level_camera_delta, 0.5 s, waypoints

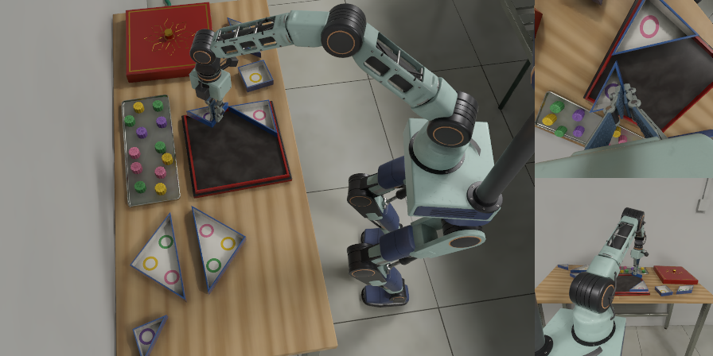R -160 1290 927, 1 100 -1, 86 -1 -51, 3. Base. Camera 1378, -1 88 48, 100 1 0

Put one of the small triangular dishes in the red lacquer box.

R492505510501506501497 B500500500
